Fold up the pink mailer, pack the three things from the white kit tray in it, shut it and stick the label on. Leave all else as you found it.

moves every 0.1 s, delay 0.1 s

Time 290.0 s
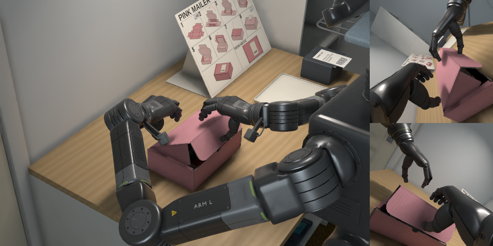C536 R525726555457585531432447550064t515507624i521586625m504586625r487587622l472590609e612725584 L493725554508591540440536429055t515488624i521418625m504417625r488417622l473415609e489707444

L497509532481494503500t500498500i500501500m500501500
L499511536481494503500t500502500m500502500
L501513538481494503500t500505500
Rt500499500 L501515535482494503500
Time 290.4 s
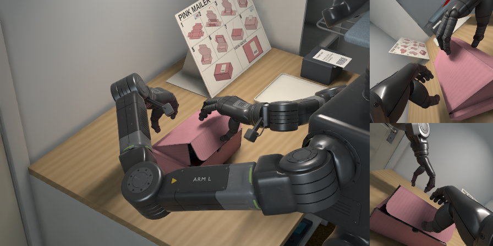C536 R525726555457585531432447550064t515507624i521586625m504586625r487587622l472590609e612725584 L491730566503599515446514417050t515485624i521420625m504419625r488419622l473417609e489699463

L502522523487496503500
L502528510
L503531499e504511501
L504526495
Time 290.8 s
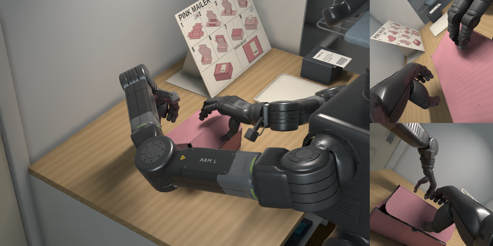C536 R525726556457585531432447550065t515507624i521586625m504586625r487587622l472590609e612725584 L491739574500600500449500414051t515486624i521420625m504419625r488419622l473417609e494695480

L504516496
hold
L501500500500500500500
Rt500500501
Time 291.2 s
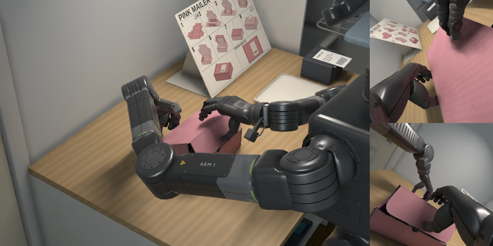C536 R525726555457585531432447550065t515507624i521586625m504586625r487587622l472590609e612725584 L492745573500600500449500414051t515486624i521420625m504419625r488419622l473417609e495698478

hold
hold
Rt500501500
R500499499 L500498499
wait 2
R500499499t500500499
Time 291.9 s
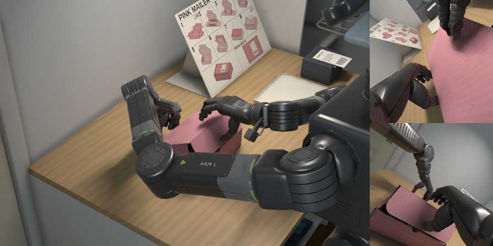C536 R525726555457585531432447550065t515507625i521586625m504586625r487587622l472590609e612725584 L492745573500600500449500414051t515486624i521420625m504419625r488419622l473417609e495698479

L501499499
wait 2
R498501500501500502500t500502500i500499500r500496500l500495500 L500499498
R497502502502500503500t501509500i500495500m500498500r500494500l500493500
R496504502503500504500t502520499i500490500m500495500
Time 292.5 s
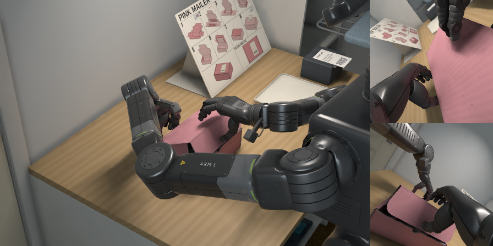C536 R524726555456584532432446550064t514507624i521586625m504586625r487585622l473586609e612725584 L492745572500600500449500414051t515486624i521420625m504419625r488419622l473417609e495698478

R496503502504500504500t503531495i500484499m500491499r500496500l500497500 L501498499
R496504502504500504500t503530494i499484498m500490499r500496500l500497500
R497505502503500504500t501519496i499485498m500491499 L501499499500499500500
R498507502503500504500t500505500i500486498m500492500r500492500l500492500
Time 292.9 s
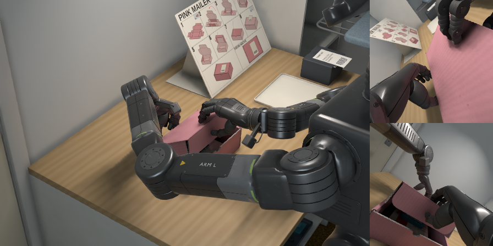C536 R522727557452580536435440547028t516533621i521575625m504576624r487579622l473581609e613726584 L492745572500600500449500414052t514486624i521420625m504419625r488419622l473417609e494698478

R499509501503501503500t499501500i500491499m500493500r500490500l500490500e505502501
R502515499502501502500t499503499i500492499r500490500l500491500e506504499
R505518497500500500500t499504499i500497500m500498500r500496500l500496500e507505498
R505515497496500494500t500503500i501500500m500501500r500503500l500503500 Lt502501500
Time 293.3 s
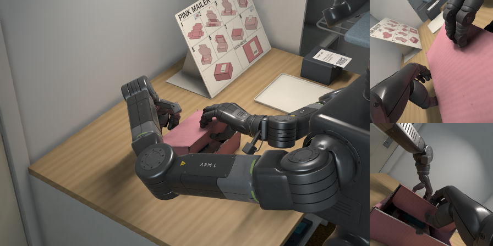C536 R522731556448576538439436546024t515529623i521567624m504569624r487568622l473571609e615727583 L492745572500600500450500413051t514486624i521420625m504419625r488419622l473417609e494699478

R504508498491500488500t501502500i500502500m500503500r500506500l500506500
R503504498490500487500t501501499i500503500m500504500r500507500l500507500 Lt503501501
R503503498492499489500t500502499i500503500m500503500r500505500l500505500
R503503498493500491500t500501499i500503500m500503500r500504500l500504500
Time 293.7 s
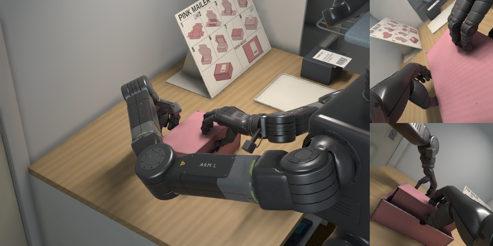C536 R524735555459586530431449551031t516526624i521571624m504573624r487575622l473577609e615728583 L492745572500600500450500413052t514487624i521420625m504419625r488419622l473417609e494699478

R504503498493500491500t500496500i500506501m500506501r500506500l500505500
R504503497493500491500t500489501i500510501m500509501r500506500l500505500
R504503497493500491500t500487501i500511501m500510501l500504500e494496502 Lt503500500
R505507496495500493500t500491501i500509501m500508501
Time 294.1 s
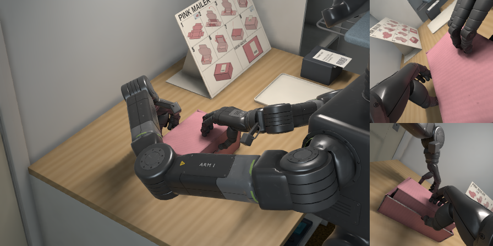C536 R526736554469592522425462555047t515519624i521580625m504582625r487581622l473583609e613727582 L492745572500600500450500413052t514487625i521420625m504419625r488419622l473417609e494699478

R506512496497500495500i500506500
R506515495498500497500i500503500
R504513496i500501500m500499500 Lt503500499
R503508498i500496500m499497500 Lt503499499
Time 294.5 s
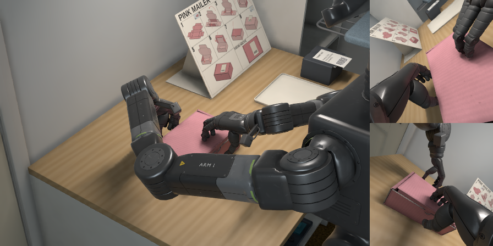C536 R528740553475595518423469556061t515512625i521587625m504590626r487582622l473584609e613728582 L492745572500600500450500413053t515487625i521420625m504419625r488419622l473417609e494699478

Ri500494500m500495500
R501501499m500494500
Ri500496500m500493500 Lt501500500
Rm500493499
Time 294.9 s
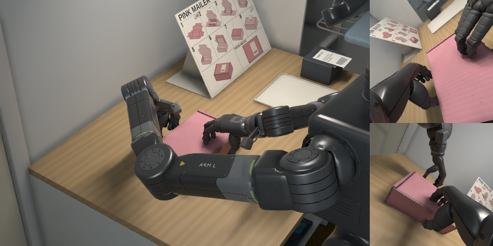C536 R528742552474595518423469556058t515512625i521583625m504588626r487582622l473584609e614728582 L492745572500600500450500413052t517487624i521420625m504419625r488419622l473417609e494699478

Ri500497500m500493499 Lt500500501
hold
Rm500495500
R500490501500500500500t500502500i500497500m500495500r500497500l500498500 L499486500t499499500
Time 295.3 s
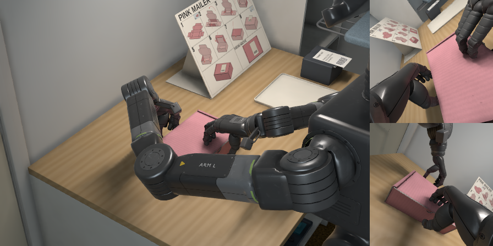C536 R528742552475595518423469556055t515512625i521581625m504583625r487582622l473584609e614728582 L492745572500600500450500413052t516487625i521420625m504419625r488419622l473417609e494699478

R497473505502500502500t500505499i500497500m500499500 L497464502
R493458511504500506500t500515498i500493499m500498500r500494500l500494500 L496455491502498500500t499506500i500494500m500494500r500495500l500494500
R491455517506500508500t501526495i500487498m500494499r500495500e491482513 L496465469505494499500t499511500i500489500m500490500r500490500l500493500
R489461521508500510500t500501500i500497500m500495500r500496500l500495500e497482515 L496479449507490498500
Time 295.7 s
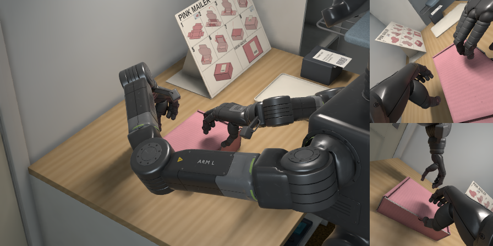C536 R526731556470593521425463555041t515522623i521575625m504580625r487578622l473580609e611726583 L491733571500600501451501413058t515489625i521417625m504416625r488416622l473414609e492694477

R486469523509500512500t499494502i500500501m500496501r500496499l500496500e504485514 L497484440508488497500
R489481519508500510500t499491502m500501501 L498486439508488497500l500498499
R495491511t500505500i500497500m500499500 L498487440508488497500l500497499e495500423
Rt500499500i500499500m500497500 L498488440508488497500l500498500e501495423
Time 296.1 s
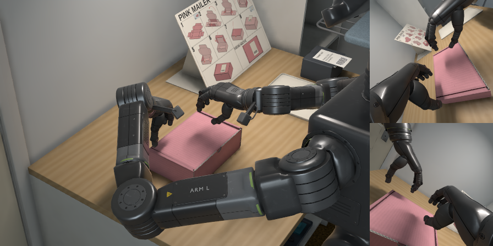C536 R521720564458585531431448550037t515523624i521573625m504576626r487573621l473575609e612720588 L490727548502599513466513407073t515497625i521409625m504410625r488409622l473410608e486697449

L498487440508488497500
Ri500502500 L498487441507488497500l500499500
R501499500i500501500 L498487440507488497500l500499500
L499487441508488497500
